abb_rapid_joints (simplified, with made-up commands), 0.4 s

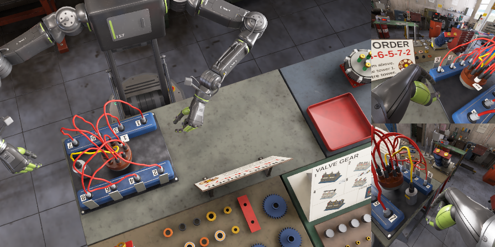R joints 60 76 -51 69 115 -71 -24, 489 -474 168, -10 36 -93, 95 32 2, 11, tips 15 28 124, 15 66 125, 6 44 74, -10 40 66, -21 39 59. L joints 77 55 -86 112 67 -32 75, 501 70 158, -7 -71 -70, -99 10 0, 10, tips 15 -29 125, 16 -65 125, 6 -43 74, -10 -41 66, -21 -39 60. Torso joints 450. Base. Camera 1036 -58 1458, -38 12 -92, 29 96 0
T_ROB_R: MoveAbsJ [60.4,75.7,-51.3,69.4,115.4,-71.4,-24.4], v10, fine, tool0;
T_ROB_R: g_MoveTo 11.4;
T_ROB_R: Set_thumb [15.5,28.3,123.9];
T_ROB_R: Set_index [15.5,65.8,125.4];
T_ROB_R: Set_middle [6.3,43.6,73.9];
T_ROB_R: Set_ring [-9.8,40.2,66.0];
T_ROB_R: Set_little [-21.2,38.9,59.5];
T_ROB_L: MoveAbsJ [77.1,54.7,-85.9,112.2,67.1,-31.6,75.4], v10, fine, tool0;
T_ROB_L: g_MoveTo 10.0;
T_ROB_L: Set_thumb [15.1,-29.2,124.6];
T_ROB_L: Set_index [15.5,-65.2,125.5];
T_ROB_L: Set_middle [6.2,-43.2,74.0];
T_ROB_L: Set_ring [-9.7,-40.5,65.8];
T_ROB_L: Set_little [-21.0,-38.8,59.8];
Set_torso [449.7];
Set_base [0.0,0.0,0.0];

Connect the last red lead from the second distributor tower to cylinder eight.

T_ROB_R: MoveAbsJ [60.4,75.8,-51.3,69.5,115.4,-71.4,-24.3], v10, fine, tool0;
T_ROB_R: g_MoveTo 11.9;
T_ROB_R: Set_thumb [15.3,28.2,123.9];
T_ROB_R: Set_index [15.4,65.6,125.3];
T_ROB_R: Set_middle [6.2,43.7,73.6];
T_ROB_R: Set_ring [-9.9,40.2,65.8];
T_ROB_R: Set_little [-20.9,38.9,59.4];
T_ROB_L: MoveAbsJ [76.8,54.9,-85.9,112.6,66.5,-31.7,75.8], v10, fine, tool0;
T_ROB_L: Set_thumb [15.0,-29.3,124.7];
T_ROB_L: Set_index [15.1,-65.1,125.2];
T_ROB_L: Set_middle [6.3,-43.4,73.9];
T_ROB_L: Set_ring [-9.7,-40.5,65.1];
T_ROB_L: Set_little [-20.7,-38.8,59.9];
Set_base [0.1,0.0,0.0];
